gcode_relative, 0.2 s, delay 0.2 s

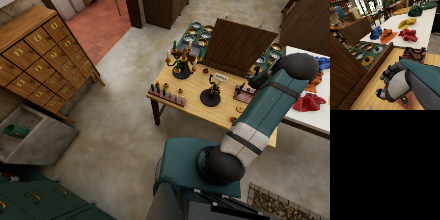R 694 -291 161, 75 28 -60, 6 -93 -37, 25, tips 15 27 124, 24 66 125, 6 67 125. Base. Camera 0 184 886, 43 7 -90, 17 -98 0

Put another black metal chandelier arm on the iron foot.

G91 G1 X-0.4 Y-5.0 Z-24.6 A0.0 B0.0 C0.0 S25.2
